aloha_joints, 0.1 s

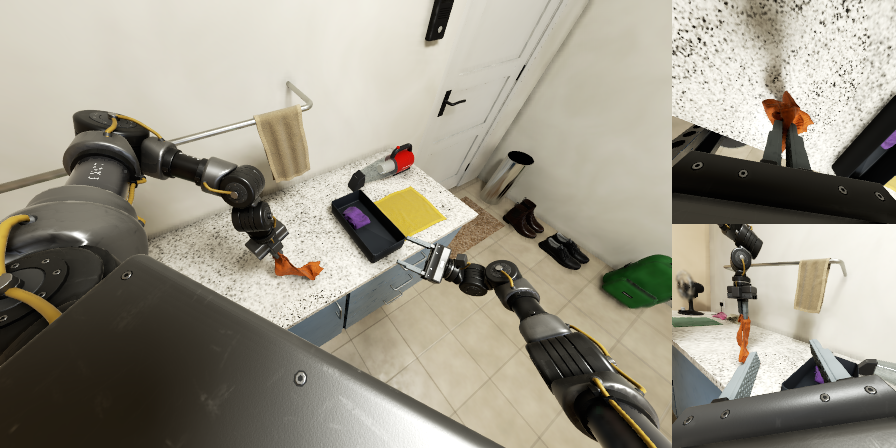R joints 42 14 -48 43 -63 49 157, 539 -10 439, 0 100 9, 93 -3 38, 70. L joints 83 59 -115 129 -63 -28 48, 370 355 422, 12 -2 -99, 95 -27 12, 7. Torso joints 938. Base. Head 25 52. Camera 118 32 1040, 56 26 -79, 42 -91 0
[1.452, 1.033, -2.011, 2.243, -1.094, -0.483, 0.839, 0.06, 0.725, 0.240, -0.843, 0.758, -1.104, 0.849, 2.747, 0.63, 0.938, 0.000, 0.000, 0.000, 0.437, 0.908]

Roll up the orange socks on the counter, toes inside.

[1.532, 1.026, -1.995, 2.227, -1.133, -0.404, 0.785, 0.04, 0.724, 0.240, -0.842, 0.759, -1.104, 0.847, 2.748, 0.63, 0.938, 0.000, 0.000, -0.001, 0.435, 0.908]
